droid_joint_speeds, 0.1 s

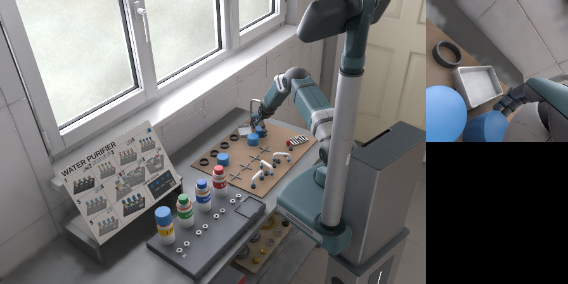R joints 23 68 71 3 -20, 713 -274 42, -3 -21 -98, 99 -12 0, 70, tips 15 4 124, 21 89 126, 4 89 125. Torso joints 695. Base. Camera -541 889 1166, 67 -47 -57, -61 -79 -6

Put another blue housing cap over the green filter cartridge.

[0.00, 0.00, 0.00, 0.00, 0.00, 0.37, 0.000, 0.000, 0.000, 0.000, 0.000, 0.000, 0.000, 0.000, 0.000, 0.000, 0.000, 0.000, 0.00]
